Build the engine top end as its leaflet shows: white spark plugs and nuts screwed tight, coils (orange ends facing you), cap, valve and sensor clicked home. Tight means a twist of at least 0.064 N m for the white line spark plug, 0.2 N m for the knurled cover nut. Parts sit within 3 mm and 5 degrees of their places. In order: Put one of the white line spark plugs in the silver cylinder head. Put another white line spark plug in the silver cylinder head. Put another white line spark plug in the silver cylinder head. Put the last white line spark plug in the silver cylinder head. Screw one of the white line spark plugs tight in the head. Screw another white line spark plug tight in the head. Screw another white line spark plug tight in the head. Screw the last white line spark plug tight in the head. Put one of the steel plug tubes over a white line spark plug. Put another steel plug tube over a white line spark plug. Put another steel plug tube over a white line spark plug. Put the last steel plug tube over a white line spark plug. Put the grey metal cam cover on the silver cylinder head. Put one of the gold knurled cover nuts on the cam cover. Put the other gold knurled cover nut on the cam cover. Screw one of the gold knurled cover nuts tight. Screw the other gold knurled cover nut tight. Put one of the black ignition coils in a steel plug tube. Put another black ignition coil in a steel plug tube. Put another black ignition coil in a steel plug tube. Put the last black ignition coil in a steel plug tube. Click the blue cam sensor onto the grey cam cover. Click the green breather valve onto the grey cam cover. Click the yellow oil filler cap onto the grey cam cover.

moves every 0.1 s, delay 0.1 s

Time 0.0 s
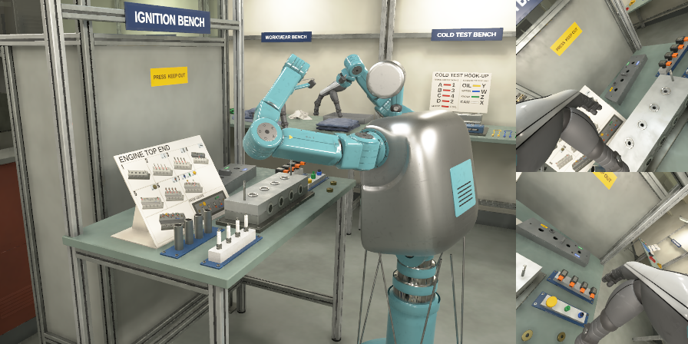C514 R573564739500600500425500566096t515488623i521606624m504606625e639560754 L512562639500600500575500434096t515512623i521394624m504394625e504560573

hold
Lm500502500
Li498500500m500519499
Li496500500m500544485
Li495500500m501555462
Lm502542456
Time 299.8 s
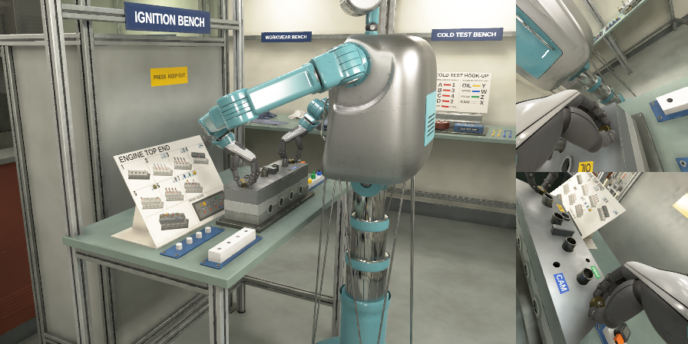C514 R533605708500600499400500502018t516528624i523559625m507562625e617541749 L490605626501600500400501508014t522467623i523440624m507436625e487538569

hold
Rt501506499i499498500m499493498 Lt493496499i500501500m500504499
Rt500502500i500499500m500498499 Lt497498500m500501500
Rt500499500i500501500m500501500 Lt501500500i500499500m500499500
Rt500499500i500501500 Lt501500500m500499500
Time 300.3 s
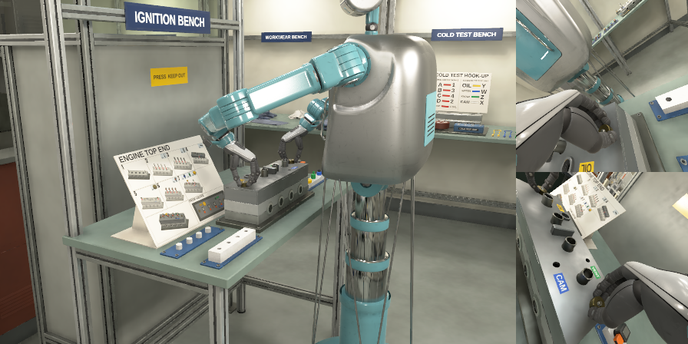C514 R533605708499600500400499502019t516527624i524559625m507563626e617541749 L490605626501600500400501509016t521469624i523439625m507436625e487538570

Rt500498500i500502500m500502500 L501500503500500501500t500501500i500498500m500498500
Rt500498500i500502500m500502500 L500500502t499501500i500497500m500497500
Rt500496499i500503499m500504499 Lt498502499i500496500
Rt500498499i499503499m500503499 L500500500i500498500
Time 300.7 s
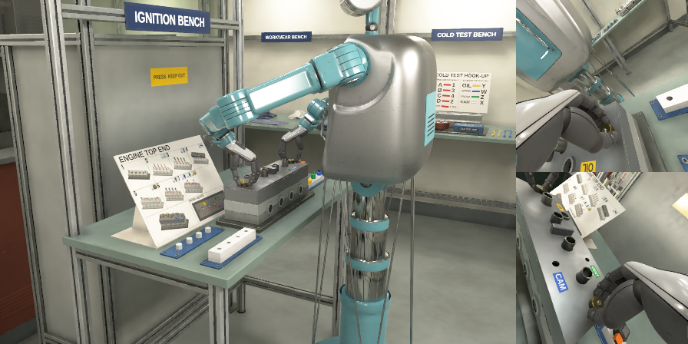C514 R533605709500600500400500502023t516525624i524562625m507565626e617541749 L490605627500600500400500510021t523471624i523437625m507433625e487538570

Rt500501500 Li500499500
Rt500501500i500503500m500502500
Rt500501501i500504501
R500500498 L500500501
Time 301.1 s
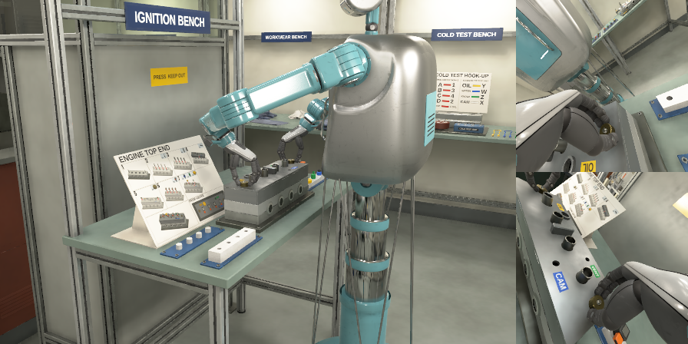C514 R533605709500600500400500502028t516525624i524566624m507569625e617541749 L490605627500600500400500510024t522472623i523435625m507432625e487538570

R500501497t499500501
R500501497t499500500i500501500
Ri500501500
Lt500499501
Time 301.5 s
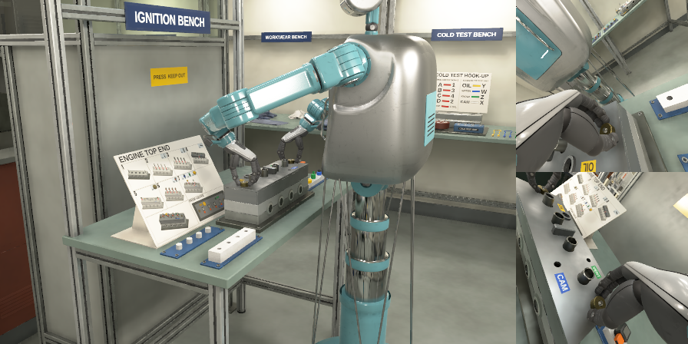C514 R533605708500600500400500502029t515524624i524568625m507569625e617542749 L490605627500600500400500510024t522472623i523435625m507432625e487538570

hold
Rt500502500i500498500m499497500 Lt494501501i500500501m500502500
Rt500504500i500496500m499495500 Lt493502500i500503500m500504500
Rt500504500 Li500503500m500504500
Rt500504500i500496500m500495500 Lt497501500i500505500m500505500
Rt500504500i500496500m500495500 Lm500505500
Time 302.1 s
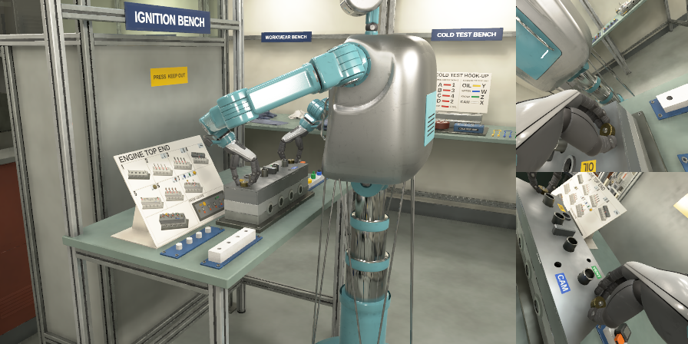C514 R533605708500600500400500502024t515527624i524566625m506565625e617542749 L490605627500600500400500510024t516474624i523437625m507435625e487538570

Rt500499500i500496500m501500500 Li500499500m500505500
Ri500496500m500501499 Lt500495499i500501499m499501499
Ri500496500 Lt501486497i499505498m499504498
Ri500496500 Lt501483496i499508498m499506497
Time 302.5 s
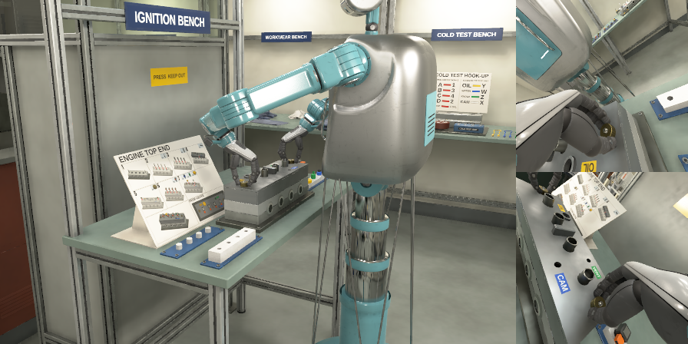C514 R533605708500600500400500502021t515527625i524561625m507565626e617542749 L490605627500600500400500510022t515475624i524438625m507438626e487538570

Ri500495500 Li499507498
R500500500t500504500i500499500m500499500 Lt501485496i499508498m500508497
Rt501510498i499497498m500497499
Rt501511498i499497498m500496499
Rt501511497i499495498m500496498
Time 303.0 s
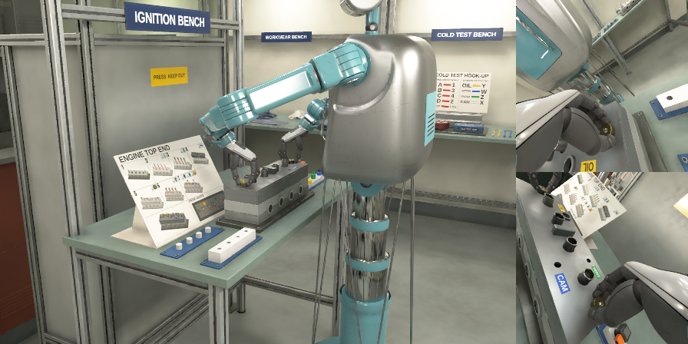C514 R533605708500600500400500502018t515529624i524559625m506564625e616542749 L490605627500600500400500510019t516472624i524439625m506438625e487538570

Rt501512497i499494498m500495498
R499500500500502500500t501514496i499493498m500494498 L500500500500502500500
R499500500500513500500 L500500501500512500500e498496511
R499500501500524500500t501515496i498493498m499493498 L500500501500523500500
R498500501500528500500t502517495i498492497m499492497 L500500500500529500500t500482495i499509497
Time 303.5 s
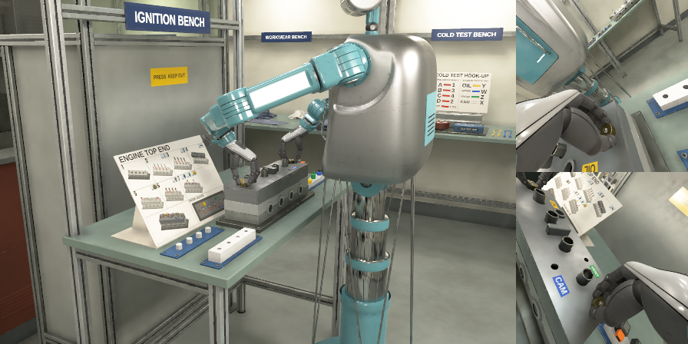C514 R533605708500600500401500515017t514529624i524557625m507564625e616543748 L490605628500600500402500521019t517473624i524439625m506439625e487538572

R498499502501528500500t504519494i498492497m499490496 L500500500500528500500t498480494i498511497m500507497
R499499502501518500500t507522493i499492497m499488496 L499500499499517500500t498478493i498512496m500507497
R500499502501507500500m499488495 L499500499t496479493
Rt509522492 L499500499500501501500i498513495
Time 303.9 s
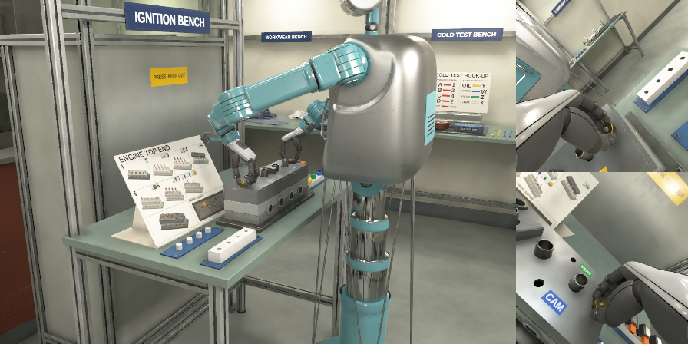C514 R533605707500600500410500544016t511529624i524555624m506565625e612551744 L490605628501600500414501550018t519471624i524438626m506440625e487537579

Rt509522493
hold
R500500502500501500500 L499500499499501500500
R501500504501505500500t503520493i498493497m499485494 L499500498499504500500t494480493
